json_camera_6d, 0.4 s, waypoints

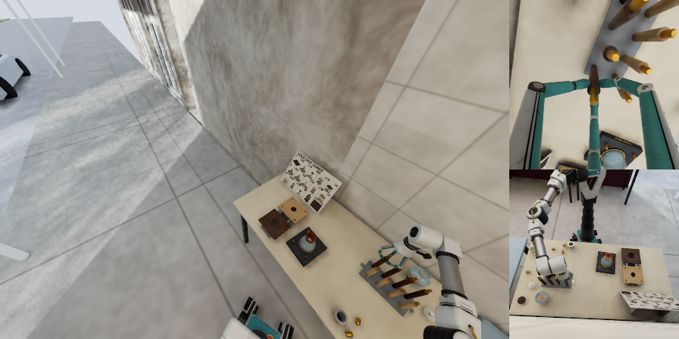R 705 480 910, 1 70 71, -87 36 -34, 16, tips 0 -14 198, 12 7 199, -13 8 198. Base. Camera 1147, -1 -70 -71
{"arm": {"position": [0.705, 0.480, 0.910], "rotation": [0.492, 0.617, -0.614, -0.870, 0.356, -0.340], "gripper": 0.016, "thumb": [0.000, -0.014, 0.198], "index": [0.012, 0.007, 0.199], "middle": [-0.013, 0.008, 0.198]}, "base": [0.000, 0.000, 0.000]}

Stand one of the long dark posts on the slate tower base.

{"arm": {"position": [0.666, 0.422, 0.886], "rotation": [0.492, 0.618, -0.613, -0.870, 0.356, -0.340], "gripper": 0.001, "thumb": [0.000, 0.002, 0.192], "index": [-0.010, -0.006, 0.189], "middle": [0.009, -0.006, 0.188]}, "base": [0.000, 0.000, 0.000]}
